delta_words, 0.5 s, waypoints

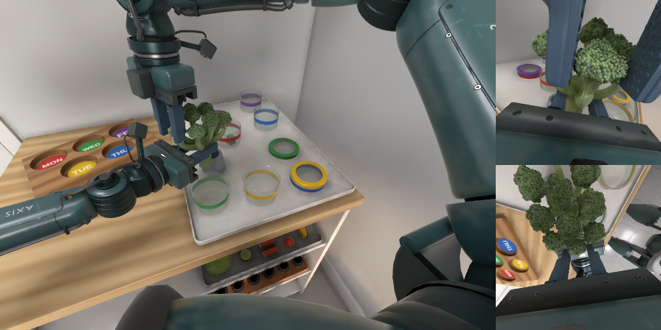R -141 224 328, -6 99 -9, 78 -1 -62, 32. L -96 296 384, 62 10 78, 78 0 -62, 33. Base. Head -21 43. Camera 1264, 0 69 73, 100 0 0

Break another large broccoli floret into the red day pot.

R right 10 up 77 away 22 tipaway 2 ccw 5 tipright 1 close 11 L down 1 tipaway 0 close 13 B500500500
